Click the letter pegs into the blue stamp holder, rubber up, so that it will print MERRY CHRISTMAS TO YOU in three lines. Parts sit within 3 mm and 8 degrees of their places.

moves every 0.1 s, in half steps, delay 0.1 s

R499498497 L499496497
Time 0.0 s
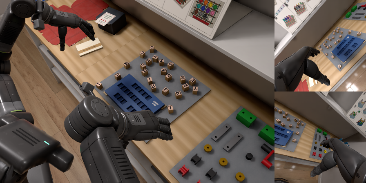C553 R488647321500600500591500541096t515488623i521606624m504606625r487607622l472604602e495609237 L429644418500600500409500459096t515512623i521394624m504394625r487393622l472396602e351648399

B504501504
B515502513
B529504526
B541507538
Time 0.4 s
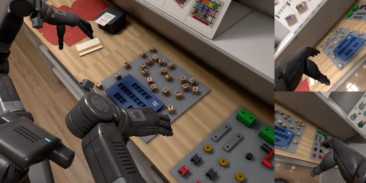C553 R490646327500600500590500544096t515488623i521606624m504606625r487607622l472604602e501609245 L427643422500600500410500456096t515512623i521394624m504394625r487393622l472396602e351647401

B550509546
B554509549
B554509549
L498496495 B548509544
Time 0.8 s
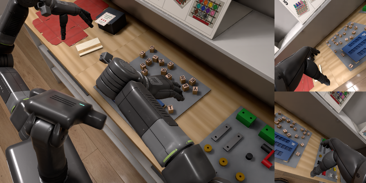C553 R501647355500600500582501557096t515488623i521606624m504606625r487607622l472604602e522609274 L425644440500600500418500443096t515512623i521394624m504394625r487393622l472396602e351648407

B539507536
B527505525
B513502512
hold
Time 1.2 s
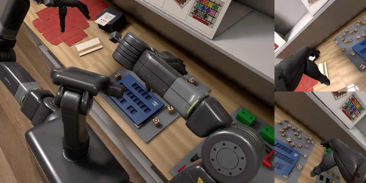C553 R504647371500600499578501563096t515488623i521606624m504606625r487607622l472604602e532609291 L421644449500600499422500437096t515512623i521394624m504394625r487393622l472396602e350648411

hold
hold
hold
hold
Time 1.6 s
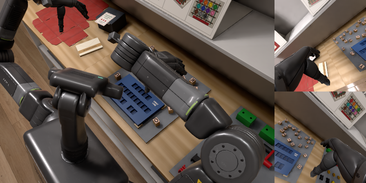C553 R503647370500600500578500563096t515488623i521606624m504606625r487607622l472604602e532609291 L421644448500600500422500437096t515512623i521394624m504394625r487393622l472396602e350648410

hold
hold
hold
R501500498 L501498498
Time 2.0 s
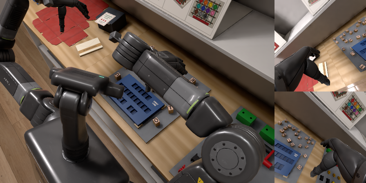C553 R503647370500600500578500563096t515488623i521606624m504606625r487607622l472604602e532609291 L421644448500600500422500437096t515512623i521394624m504394625r487393622l472396602e350648410

L501500498
R501500498
Re497492501 Le500502504
hold
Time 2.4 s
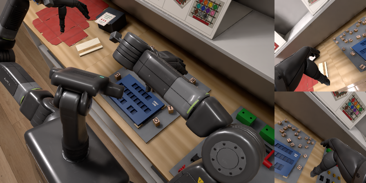C553 R504647370500600500578500563096t515488623i521606624m504606625r487607622l472604602e532609291 L421644449500600500422500437096t515512623i521394624m504394625r487393622l472396602e350648411

Re498488499 Le499502506
Re499490502 L501500498e501504507
Re498484499 Le501504510
Re498486499 L499500497e505510512
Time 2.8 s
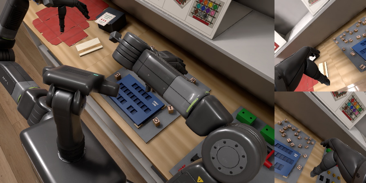C553 R504647370500600500578500563096t515488623i521606624m504606625r487607622l472604602e532606291 L421644449500600500422500437096t515512623i521394624m504394625r487393622l472396602e350648412

Re498484499 L499498497e505510512
Re498484499 Le502502505
Re497480498 Le489484491
R499500497e496480500 Le477468480
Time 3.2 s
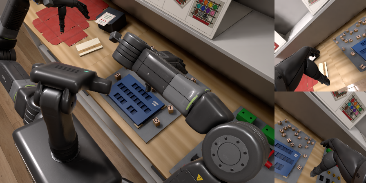C553 R504647370500600500578500563096t515488623i521606624m504606625r487607622l472604602e531603290 L421644449500600500422500437096t515512623i521394624m504394625r487393622l472396602e350648413

Re496480500 Le472458473
Re497480501 Le473456474
Re497480501 Le476458477
Re496478500 Le478460478
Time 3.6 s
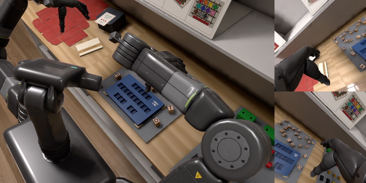C553 R504647370500600500578500563096t515488623i521606624m504606625r487607622l472604602e531599289 L421644449500600500422500437096t515512623i521394624m504394625r487393622l472396602e345640408

Re496478500 Le479460479
Re496478500 Le480462482
Re496476500 Le482462483
Re495478502 Le484464484
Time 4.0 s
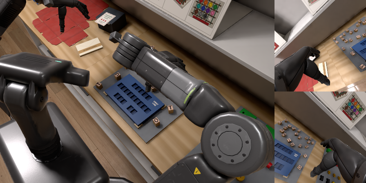C553 R503647370500600500578500563096t515488623i521606624m504606625r487607622l472604602e530594289 L421644449500600500422500437096t515512623i521394624m504394625r487393622l472396602e341633404

Re495478502 Le485464485
Re496480503 Le486466488
Re496480503 Le488466489
Re496480503 Le490468490
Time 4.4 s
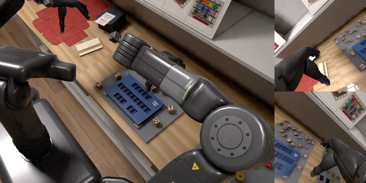C553 R503647370500600500578500563096t515488623i521606624m504606625r487607622l472604602e529590289 L421644449500600500422500437096t515512623i521394624m504394625r487393622l472396602e338626402

Re496480503 Le489470491
Le492474493
Re496484503 Le492472493
Re496484503 Le492474493
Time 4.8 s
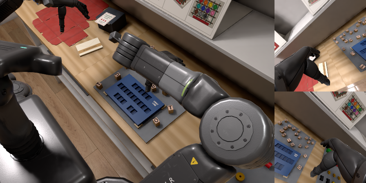C553 R503647370500600500578501563096t515488623i521606624m504606625r487607622l472604602e529587289 L421644449500600500422499437096t515512623i521394624m504394625r487393622l472396602e337621400

L501494498e492476493
R499498497e496486503 Le494478494
Re496488503 Le496480495
R501496498e496488503 Le496482495
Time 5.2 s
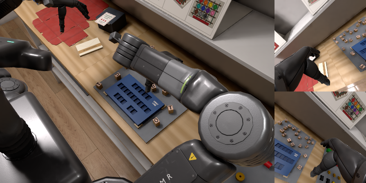C553 R503647370500600500578500563096t515488623i521606624m504606625r487607622l472604602e528584289 L421644449500600500422500437096t515512623i521394624m504394625r487393622l472396602e335616399

Re498490503 Le495484497
hold
hold
R500498496e497494501 Le498492499
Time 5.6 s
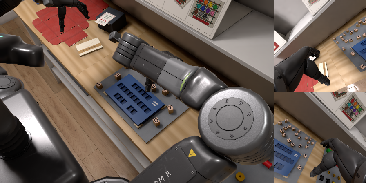C553 R503647370500600500578500563096t515488623i521606624m504606625r487607622l472604602e528583290 L421644449500600500422500437096t515512623i521394624m504394625r487393622l472396602e335614399

Re497492501
hold
R501500498
hold
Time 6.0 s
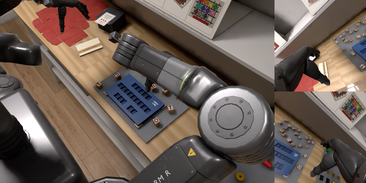C553 R503647370500600500578500563096t515488623i521606624m504606625r487607622l472604602e528582290 L421644449500600500422500437096t515512623i521394624m504394625r487393622l472396602e335613399

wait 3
Li499500500m500505500r500501500
Li497500500m500529496r500518501l500505503
Li495500500m501554477r501547490l503533506
Li495500500m502554460r502563461l507560489
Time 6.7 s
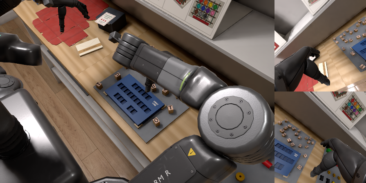C553 R503647370500600500578500563096t515488623i521606624m504606625r487607622l472604602e528582290 L421644449500600500422500437094t515512623i519394624m504412624r487403623l472398604e335613399

Lm502533455r502546449l507559460
Lm501511470r501519456l502531454
Lr501503479l501506468
Ll501499491
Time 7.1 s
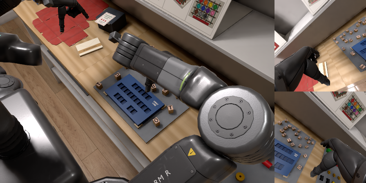C553 R503647370500600500578500563096t515488623i521606624m504606625r487607622l472604602e528582290 L421644449500600500422500437072t515512623i515395624m506456576r489459570l478462567e335613399

Lr501500498l501500498
Lr500500499l501500498
hold
Ll500500498
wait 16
R511498485 L514502499t500497501i500509502
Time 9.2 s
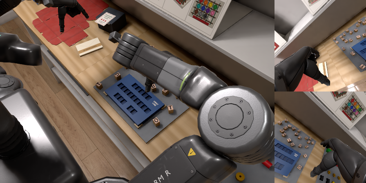C553 R503647370500600500578500563096t515488623i521606624m504606625r487607622l472604602e528582290 L421644449500600500422500437072t515512623i515395624m506456575r490460566l479461560e335613399

R520498472 L531510501500498500500t500491502i500514502
R538498452 L554522505500496500500t500489501i500516501
R551500437 L573530509500494500500t500488501i500512500
R565500420 L593542510500492500500t500490500i500511500
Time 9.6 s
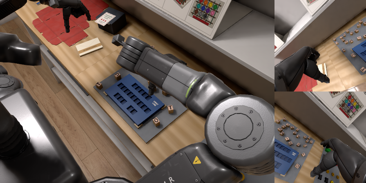C553 R508647364500600500578500563096t515488623i521606624m504606625r487607622l472604602e533583280 L428647450500600500423500436054t515503625i515410626m506456575r490460566l479461560e342618406

R574498408e533514388 L602548511502492501500t500490500i500512500
R579498400e526518375 L602554511502492501500t500490500i500512500
R579498400e518526373 L596556512502492501500t500490500i500512500
R575500402e511536373 L590558511500490500500t500491500i500510500
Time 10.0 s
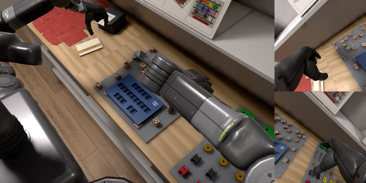C553 R523647346500600500578500563096t515488623i521606624m504606625r487607622l472604602e539587255 L448657452499600500427499432035t515491625i515424626m506456575r490460566l479461560e359630417

R572498407e502540382 L586558509501490498500t500491500i500505500
R561498419e495538399 L578560509503492499500t500491500i500504500
R549498433e490530419 L573562509503492499500t500490500
R532498454e492522445 L567564507502492501500t500492498i501511497m500500499r500500499l500500499
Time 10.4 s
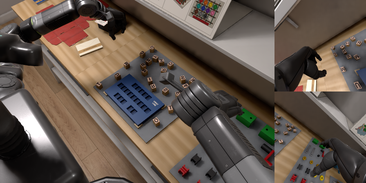C553 R537647328500600500578500563096t515488623i521606624m504606625r487607622l472604602e538595234 L465670455500600500431499427021t515480625i515431626m506456575r490460566l479461560e375640422

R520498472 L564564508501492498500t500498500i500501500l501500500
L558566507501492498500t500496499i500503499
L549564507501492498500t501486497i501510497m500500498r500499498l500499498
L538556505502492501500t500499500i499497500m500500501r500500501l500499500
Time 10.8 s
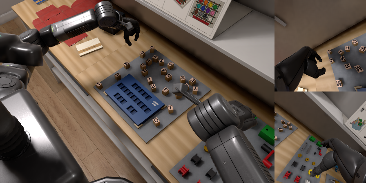C553 R541647323500600500578500563096t515488623i521606624m504606625r487607622l472604602e538596229 L478684457500600499436499423012t515474624i516436625m506456574r490460566l479461560e387648422

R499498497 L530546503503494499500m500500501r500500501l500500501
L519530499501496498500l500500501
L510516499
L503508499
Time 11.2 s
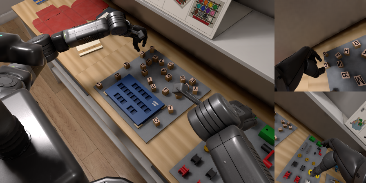C553 R541647323500600500578500563096t515488623i521606624m504606625r487607622l472604602e537596229 L484692458500600500439500421013t515473624i515433625m506456574r490460566l479461560e392651421

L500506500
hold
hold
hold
